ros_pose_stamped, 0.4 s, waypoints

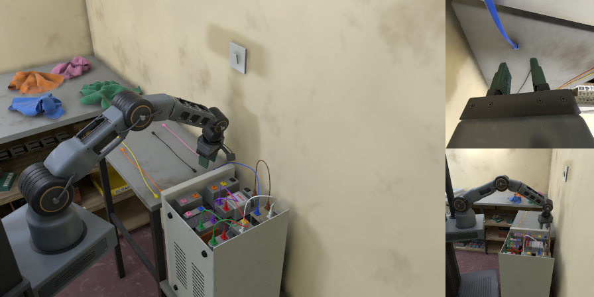R 632 -110 50, 2 21 -98, -100 -1 -2, 38. Camera -425 -899 968, 69 47 -55, 57 -82 1
pose: {position: {x: 0.6323, y: -0.1096, z: 0.0498}, orientation: {x: -0.708, y: 0.697, z: 0.069, w: 0.084}}
gripper: {position: 0.0378}

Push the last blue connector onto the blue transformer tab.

pose: {position: {x: 0.6341, y: -0.1217, z: 0.0262}, orientation: {x: -0.706, y: 0.701, z: 0.059, w: 0.074}}
gripper: {position: 0.0178}
